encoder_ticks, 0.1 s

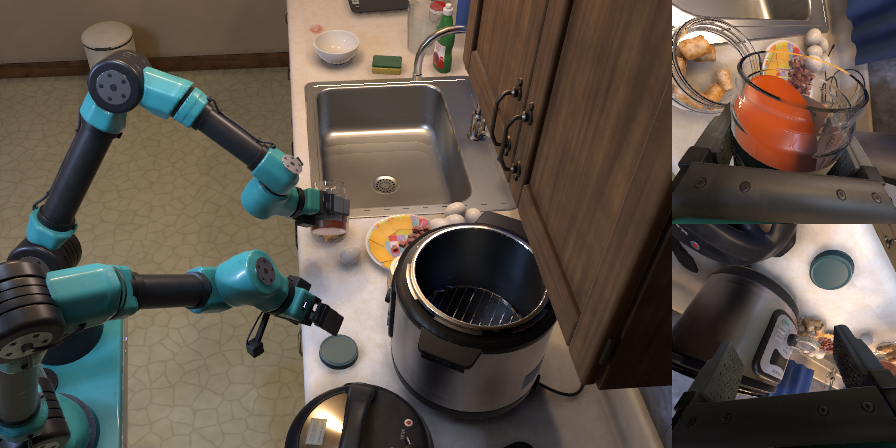R joints -18 11 128 -73 26 28, 574 -175 216, 60 4 -80, -59 69 -41, 94. L joints -14 28 104 76 -33 154, 676 186 141, 81 17 -56, 55 -53 65, 82. Camera 450 -1009 1291, 14 70 -70, 98 -20 0
1846,2174,3499,1219,2339,2366,94,1893,2370,3230,2915,1668,3805,82

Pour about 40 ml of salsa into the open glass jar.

1848,2167,3503,1200,2334,2380,94,1924,2352,3214,3008,1759,3772,72
